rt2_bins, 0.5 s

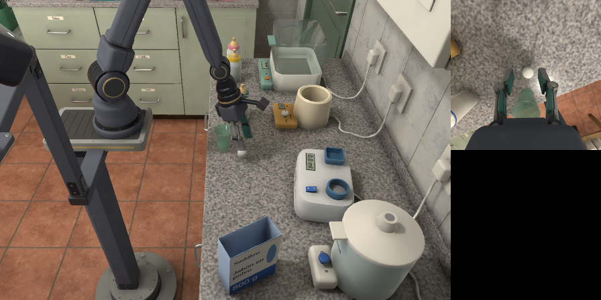R 451 12 64, 30 -13 -94, -40 -91 -1, 47. Camera 391 -760 743, 1 73 -68, 100 0 1

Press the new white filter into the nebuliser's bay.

0 127 126 108 128 130 119 130
